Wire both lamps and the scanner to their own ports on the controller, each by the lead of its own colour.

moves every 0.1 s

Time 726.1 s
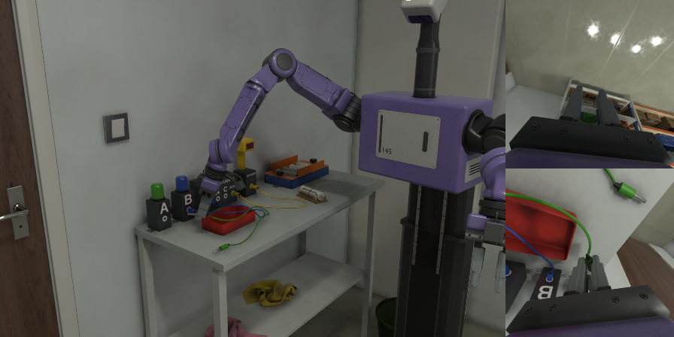C516 R458636601468595506482500402013e520525637 L607614448483595473585500448028e691537491

R491503516500522500500
R492503514500522500500
R493504514500522500500
R492504514500522500500
R492505515501521500500
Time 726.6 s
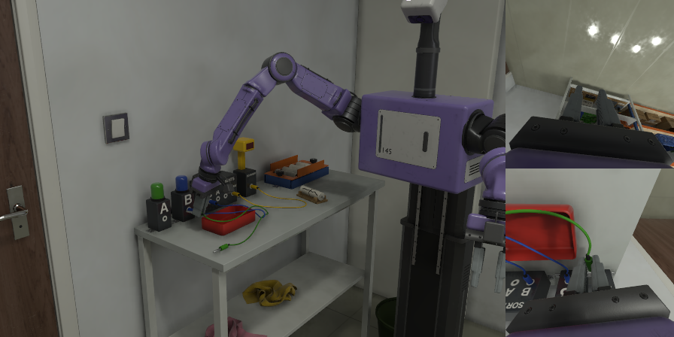C516 R454638607472595516450500413013e520527632 L607614448483595473585500448028e691537491

R492505514500519500500e495510497
R493505513500515500500
R494503510500511500500
R497502506
hold
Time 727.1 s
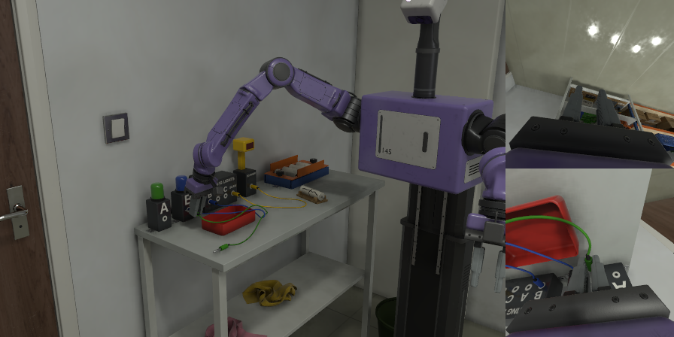C516 R451640612476595521435501424013e518530631 L607614448483595473585500448028e691537491

hold
hold
hold
R491500497
R482501493
R472502488499500500500
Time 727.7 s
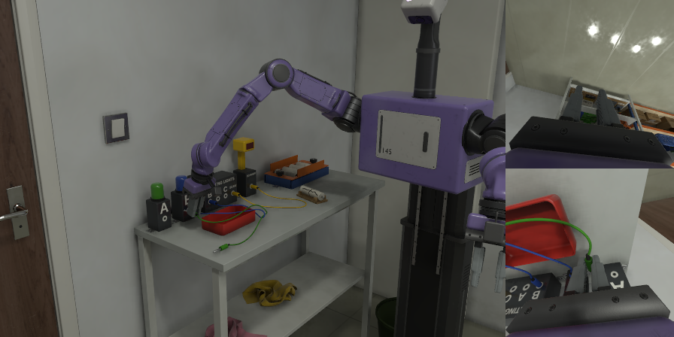C516 R449640611476595522435501424013e517532630 L607614448483595473585500448028e691537491

R467503486
R468506488
R473508492
R482511497
R489512501
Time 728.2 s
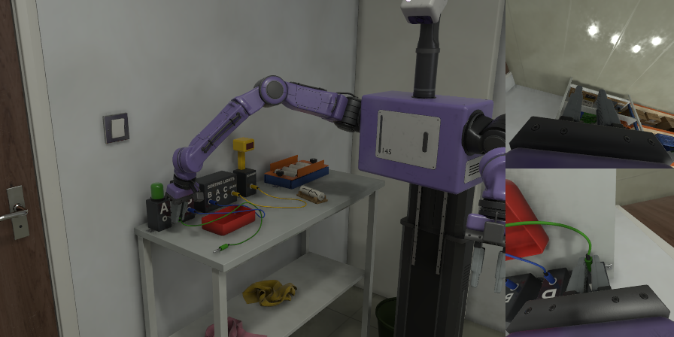C516 R437643606476595521435500424013e513545627 L607614448483595473585500448028e691537491

R494509503
R496505503
R496501503
R495500505
R493499507
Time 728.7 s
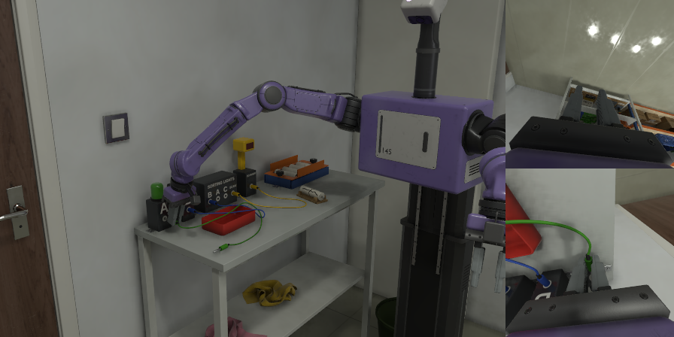C516 R435645607476595521435500424013e512548627 L607614448483595473585500448028e691537491

R491500508
R489500509
R489500510
R488500510
R488500510
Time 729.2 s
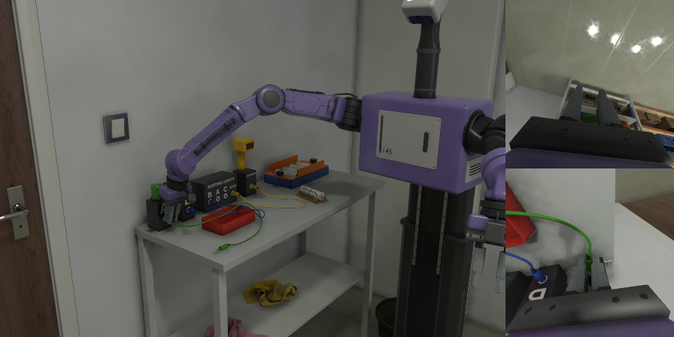C516 R431645611477595520435500424013e511551629 L607615448483595473585500448028e691537491

R487500511
R485500513
R484500513 L496499502
R487500511
hold
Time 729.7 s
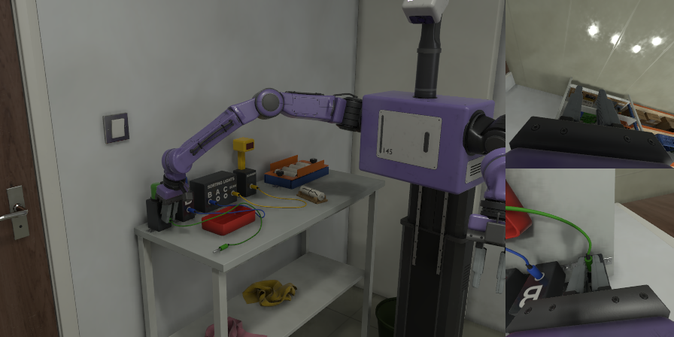C516 R429645613478595520435500424013e510554630 L607615448483595473585501448028e691537491

hold
R496500503
R501500500
R502500498 L499498502
hold
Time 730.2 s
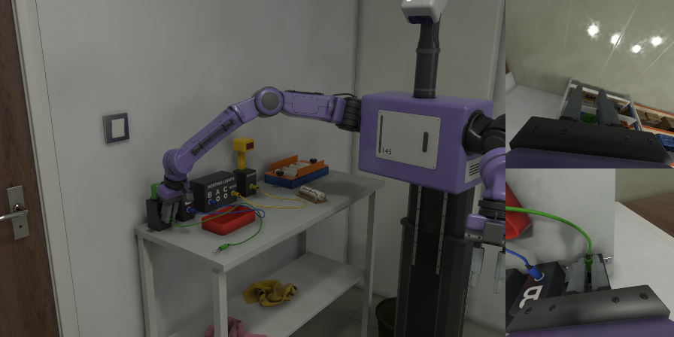C516 R429645613476595520435500424013e510552629 L606614448483595473585500448028e691537491

hold
R502499499
L502500500
R502499498
hold
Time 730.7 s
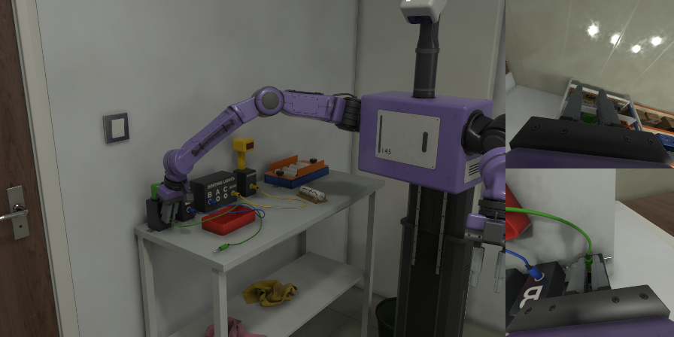C516 R429645613476595521435500424013e510552629 L607614448483595473585500448028e691538491

R501499500 B500500500
hold
hold
hold
hold
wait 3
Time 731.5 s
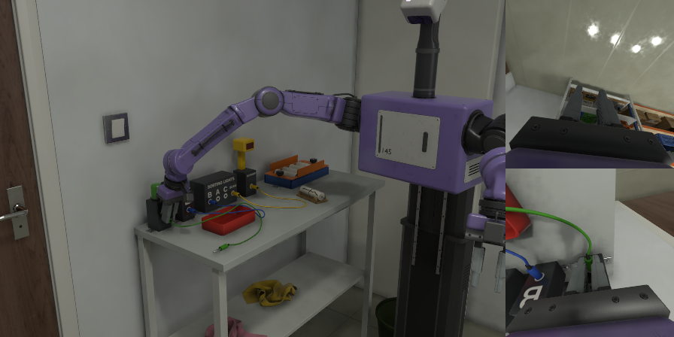C516 R429645613476595521435500424013e510552629 L607614448483595473585500448028e691538491

R500499500500500500515
hold
hold
hold
R501499500
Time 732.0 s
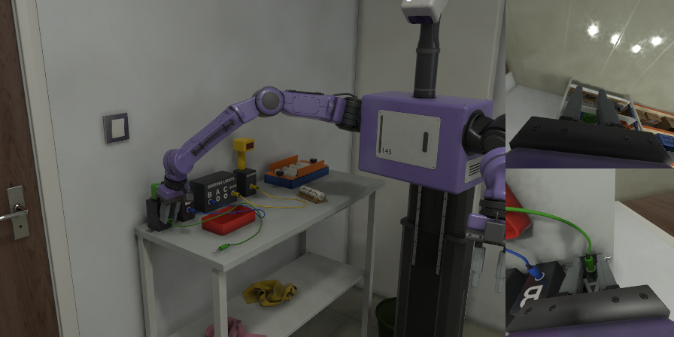C516 R429645612476595521435500424028e510553629 L607614448483595473585500448028e691538491

R504492497
R507483493
R514474488500497500500
R520470484500493500500
R525474481500487500500
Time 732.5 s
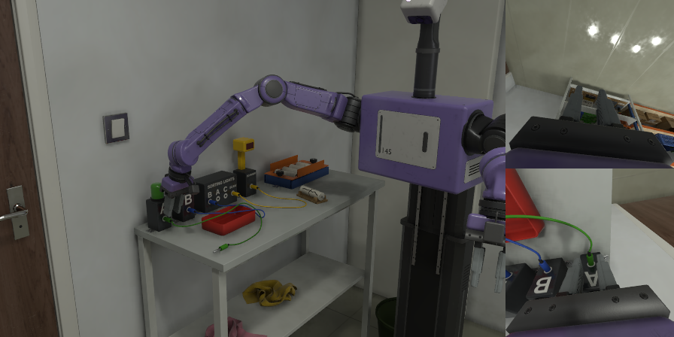C516 R434636608474595519439499421028e513544629 L607614448483595473585500448028e691538491

R526481480500482500500
R526489481500479500500
R524492482500477499500
R523494483500477499500e507482512
R522494484500477499500e506485514
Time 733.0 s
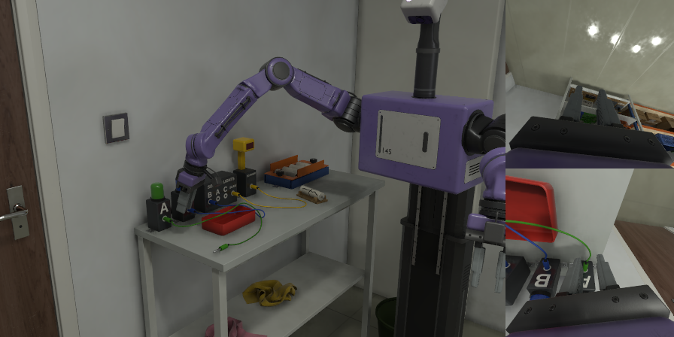C516 R445632600470595510467500405028e518531632 L607614448483595473585500448028e691538491

R522495484500478500500e506487513
R521496485500478500500
R521497485500478500500
R520498486500477500500
R520498487500477500500
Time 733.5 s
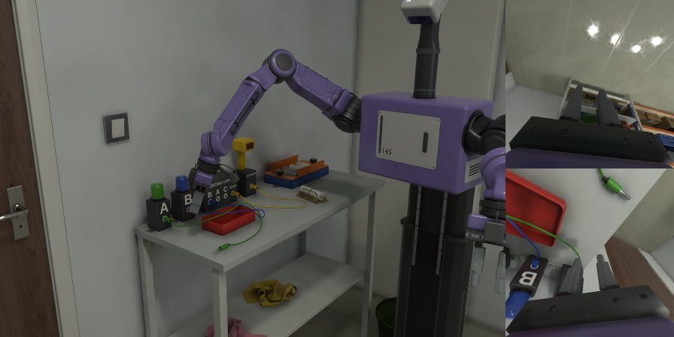C516 R454630593468595499502500400028e520526638 L607614448483595473585500448028e691538491

R520499487500478500500
R521499487500478500500
R521500486500478500500e499499516
R522501486500477500500
R521503487500478500500
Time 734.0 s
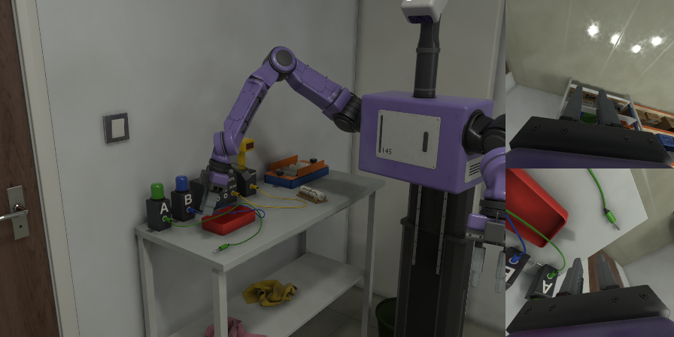C516 R463630588470595489535500406028e521524644 L607614448483595473585500448028e691537491

R522505487500477500500
R522507487500478500500
R523509486500477499500
R522511486500478500500
R522513487500479500500
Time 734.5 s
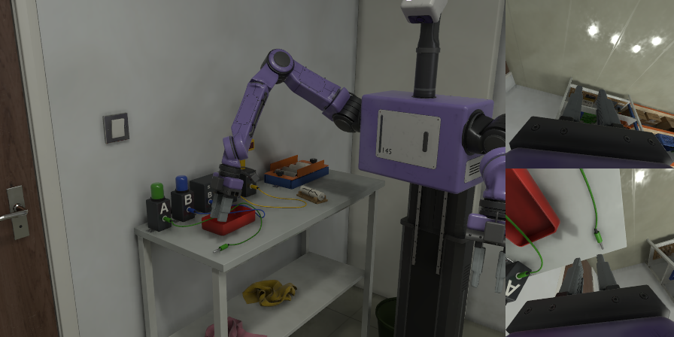C516 R473634582475595479565501424028e519526648 L607614448483595473585500448028e691537491

R521515487500481500500e493512505
R518515490500484499500e493512503
R514512492500489500500e495510502
R508507496500494500500e498505500
Re499502500
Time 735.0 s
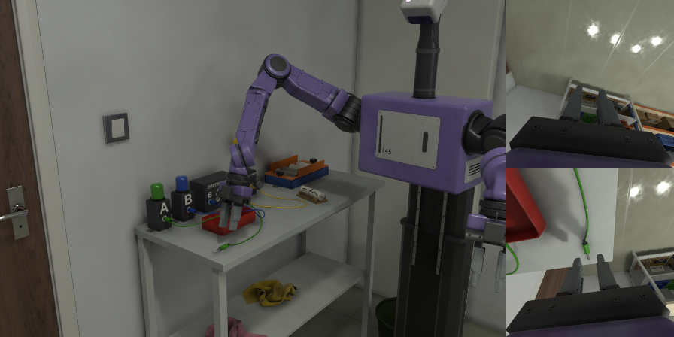C516 R479639578479595475578501437028e517530648 L607614448483595473585500448028e691538491

hold
R500500500
hold
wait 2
R498506500
R495513500499501500500
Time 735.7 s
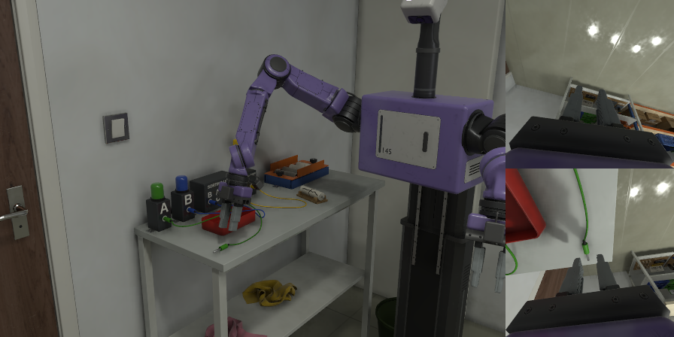C516 R479640578480595475578500438028e517531648 L607614448483595473585500448028e691538491

R493522499
R491526499499502500500
R494526499
R496523499500501500500
R499519500
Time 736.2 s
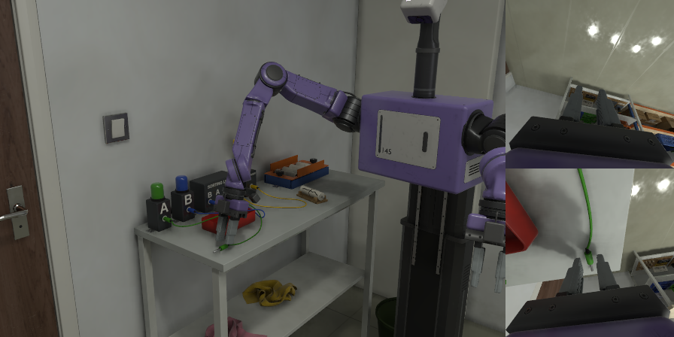C516 R477650577479595475577500436028e514536643 L607614448483595473585500448028e691538491

R500515500
R500510501
hold
hold
hold
R500499500500500500472
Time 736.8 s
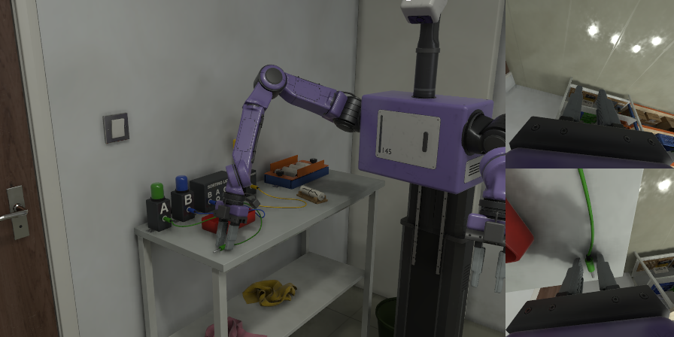C516 R477654577479595475577500436028e513538640 L607614448483595473585500448028e691538491

hold
hold
hold
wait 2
R500491500
R500480501500501500500
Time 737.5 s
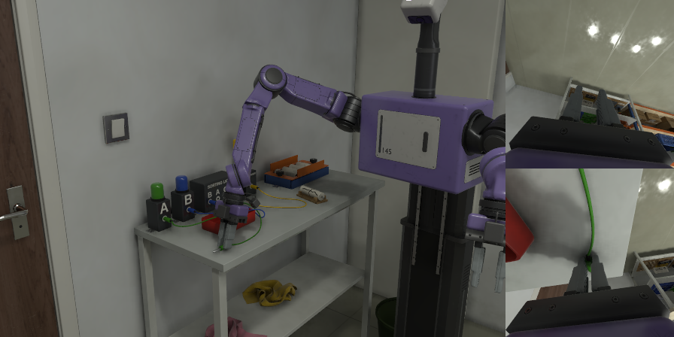C516 R476653577479595475577500436012e513538640 L607614448483595473585500448028e691538491

R499466506500505500500e508482518
R498457511500511500500e513475520
R497456516500517500500
R496459518500521500500
R496465520500523500500
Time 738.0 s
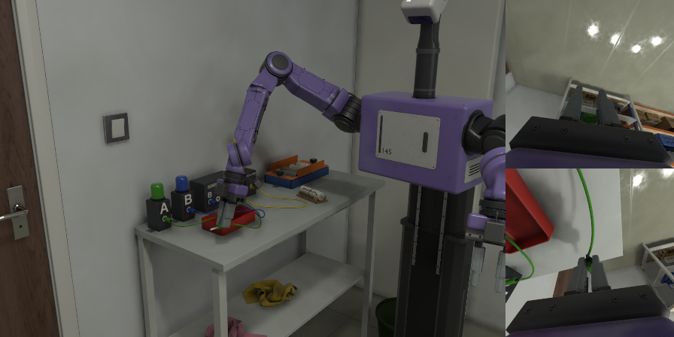C516 R476638581476594477567500426012e519527647 L607614448483595473585500448028e691538491

R495471521501524500500
R495477523501524499500
R495481525501524499500e515481500
R495485526500524500500e514484499
R495489527500524500500e513485497
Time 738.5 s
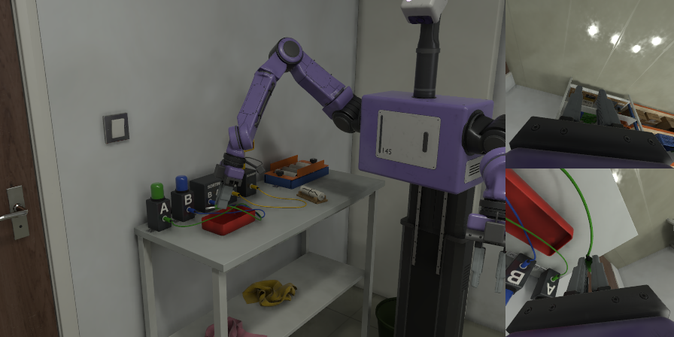C516 R473626592470595489533500406012e527517648 L607614448483595473585500448028e691538491

R495493528500524500500e512487494
R495495528500524500500e511489493
R495498530501524500500e509492493
R494500532501524500500
R494502534500524500500
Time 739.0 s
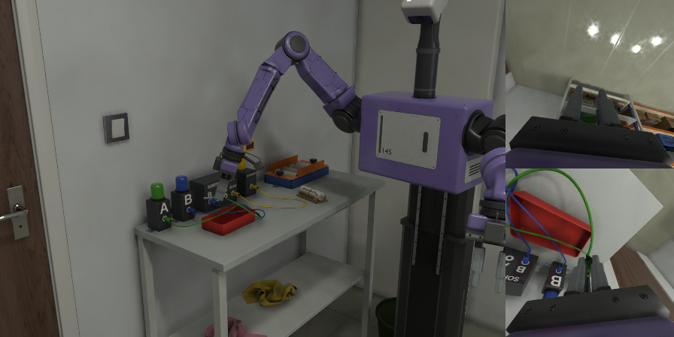C516 R471624605468595501497500400012e531512645 L607615448483595473585500448028e691538491

R494504535500523500500
R495506536500524500500
R495508536501524500500
R495509535501524500500e497502494
R495510534500523500500
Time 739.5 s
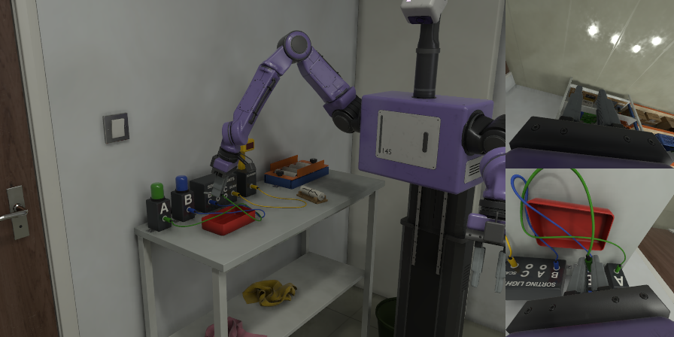C516 R469627621470595512461500408012e532511642 L607614448483595473585500448028e691538491

R495511534500522500500
R495513534500521500500
R496512529500517500500
R497510522500512500500
R498505513
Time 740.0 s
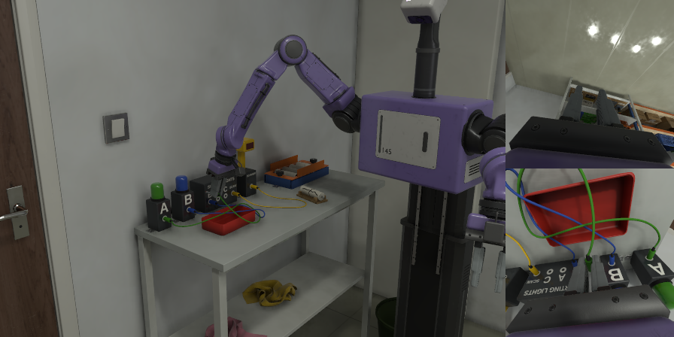C516 R467631633475595520438500422012e529514642 L607614448483595473585500448028e691538491

L500500500
R500500502501501500500
R501500500
hold
hold
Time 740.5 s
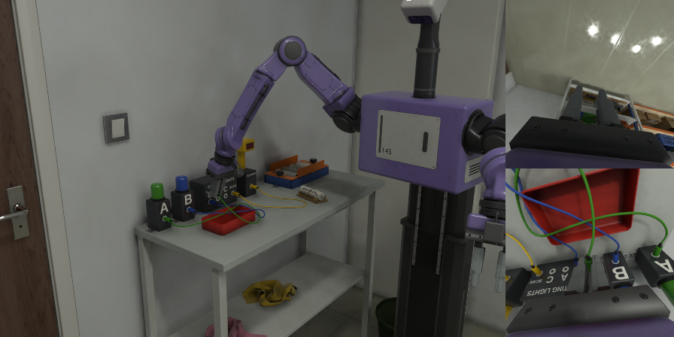C516 R466632636476595522434500424012e529514641 L607614448483595473585500448028e691538491

hold
hold
R504503507
R509507514
R515512523e502498506
R518514527
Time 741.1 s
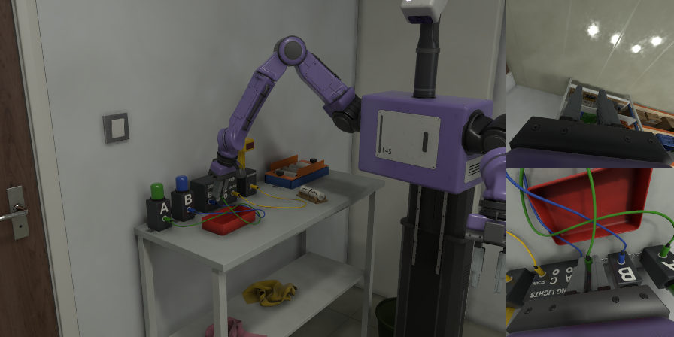C516 R468634638475595522435500424012e529514641 L607615448483595473585500448028e691538491

R520515531
R520516530499499500500
R516516526
R510516520500500500500
R503515513
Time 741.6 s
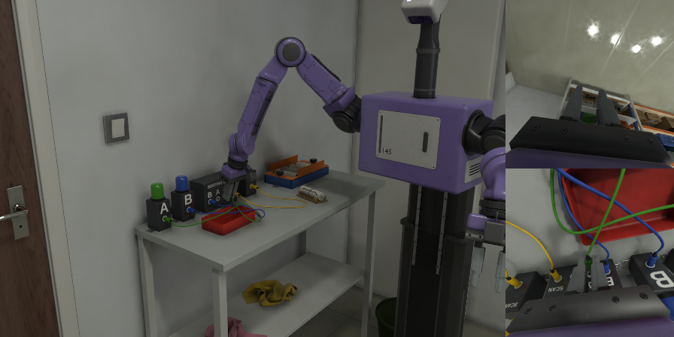C516 R476641652475595520435499424012e529515641 L607614448483595473585500448028e691538491

R499514508
R497510505
R497505504
R496501504
R494500505
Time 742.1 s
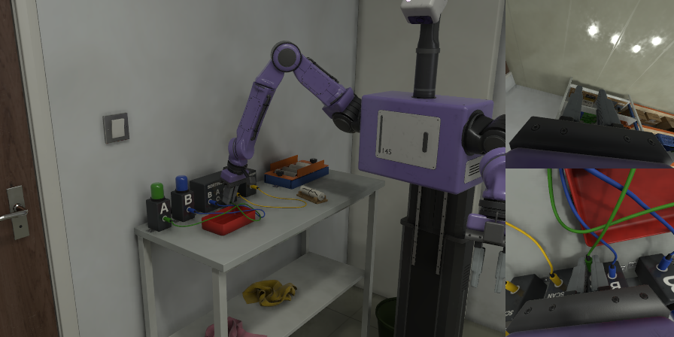C516 R475645654475595521435500424012e526518640 L607614448483595473585500448028e691538491

R492500507
R490500508
R489500509
R489500510
R489500510
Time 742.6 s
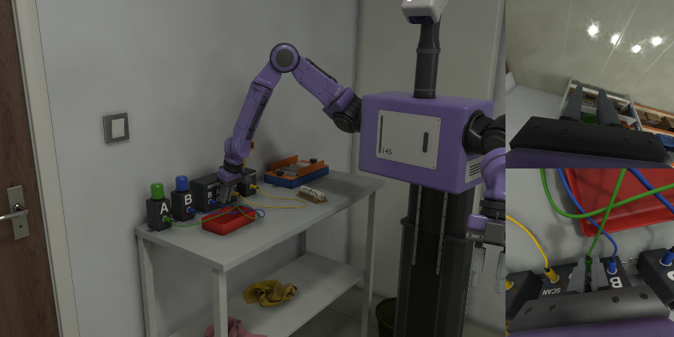C516 R472645657476595521435500424012e524519646 L607615448483595473585500448028e691538491

R488500510e498504514
R487500511e498504513
R486500512
R487500510
R490500508
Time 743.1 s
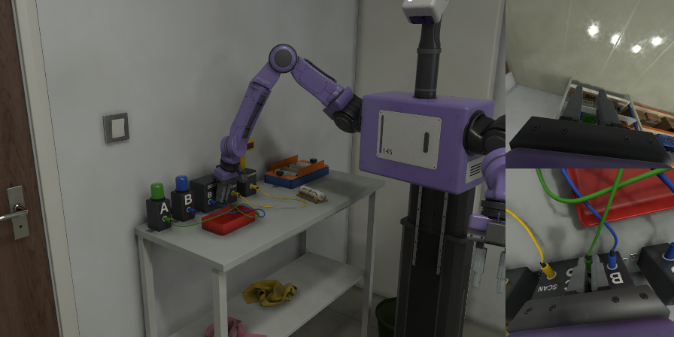C516 R469645659477595520435500424012e524521652 L607615448483595473585501448028e692538491

hold
hold
hold
R496500503
R500500499
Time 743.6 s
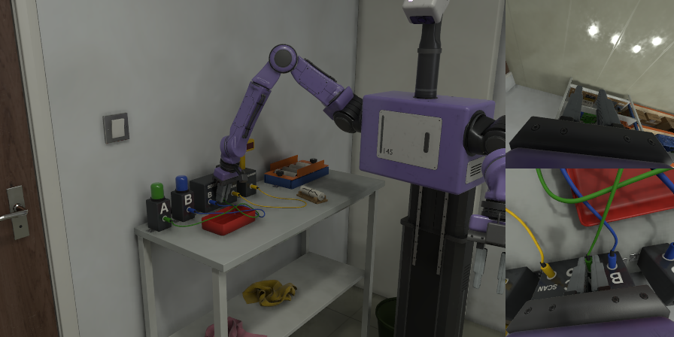C516 R469645659477595520435500424012e524521653 L608615447483595473585501448028e691538491

R501500498
R502500499
hold
R502500499
L502500500
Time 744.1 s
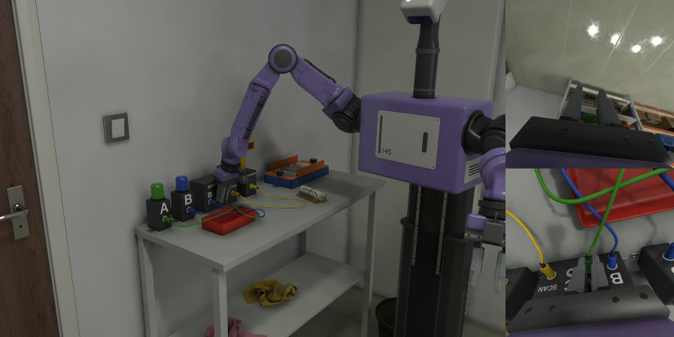C516 R469645659475595521435500424012e524520648 L607615448483595473585500447028e691538491

hold
hold
R500499500500500500500
hold
hold
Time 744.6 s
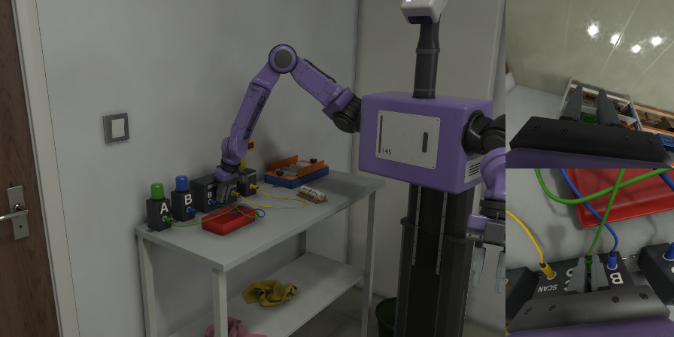C516 R469645659475595521435500424012e524520648 L607615448483595473585500448028e692538491

hold
R500499499500500500516
hold
hold
R501500500
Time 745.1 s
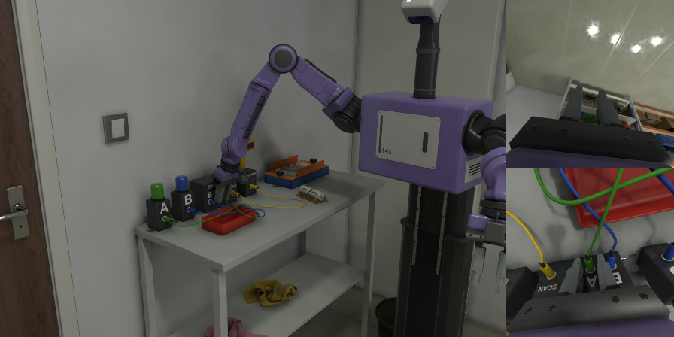C516 R469645659475595521435500424028e524520648 L607615448483595473585500448028e692538491

hold
L499500500
R500500501
hold
hold
R500500499 L501499500
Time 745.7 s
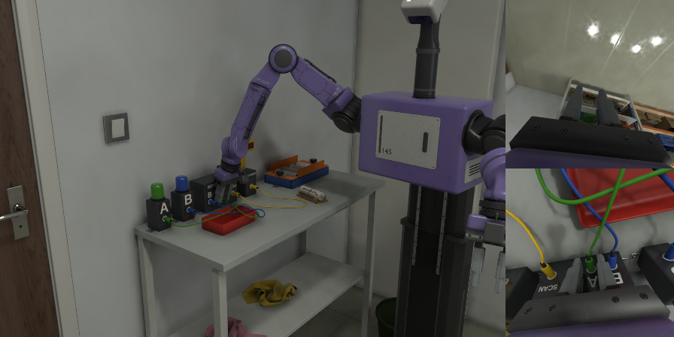C516 R470645659475595521435500424028e524520648 L607615448483595473585500448028e691538491

hold
hold
R503493498
R506484494500500500522
R513473489
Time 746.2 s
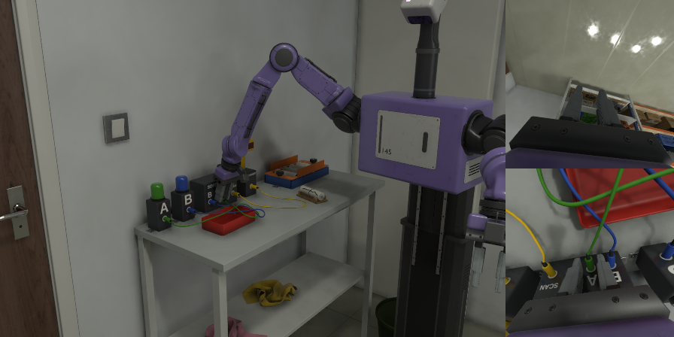C516 R470644659475595521435500424029e526518648 L607614448483595473585500448028e692538491

R521466483
R529464475e534469494
R535466470
R537471468
R534476471
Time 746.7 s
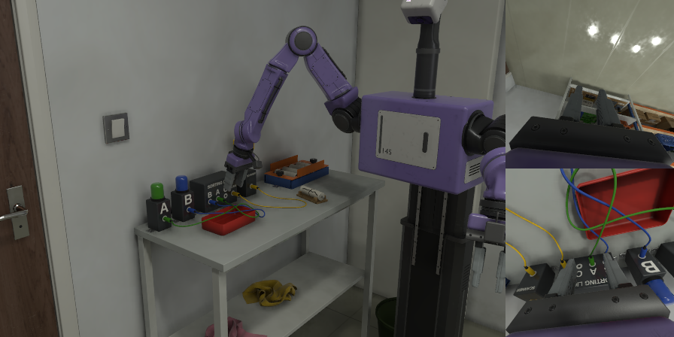C516 R482629648475594521435500424050e540505644 L607614448483595473585500448028e692538491

R527482477
R519488484
R510494491
R504498497
hold
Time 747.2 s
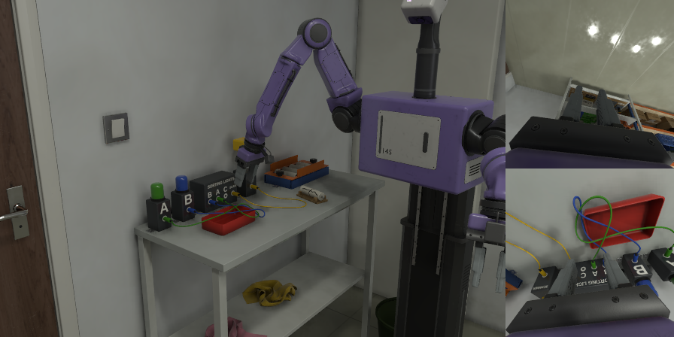C516 R490623641475594521435500424050e548501641 L607614448483595473585500448028e692538491

hold
hold
hold
hold
hold
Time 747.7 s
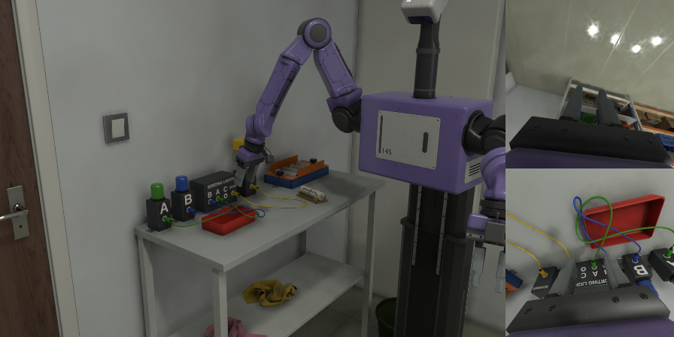C516 R490623641475595521435500424050e548501641 L607614448483595473585500448028e692538491

hold
hold
hold
hold
hold
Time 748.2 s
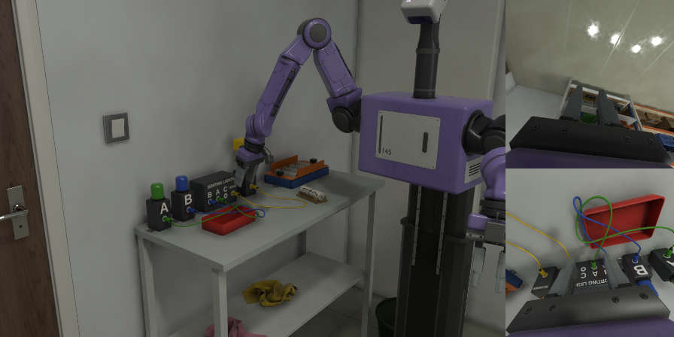C516 R490623641475595521435500424050e548501641 L607614448483595473585500448028e692538491

done
